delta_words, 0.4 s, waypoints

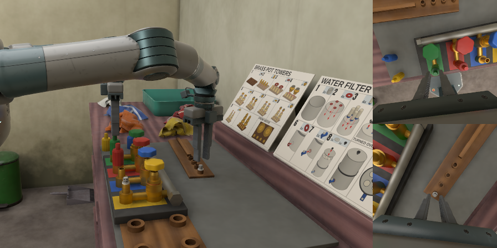R 64 377 1050, 0 100 0, 79 0 61, 28. L -227 314 1101, 0 100 0, 24 0 -97, 28. Base. Camera 1277, 1 25 97, 100 -4 0

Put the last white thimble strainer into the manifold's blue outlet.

R right 0 tipaway 0 L right 9 up 13 away 81 tipaway 0 B500500500
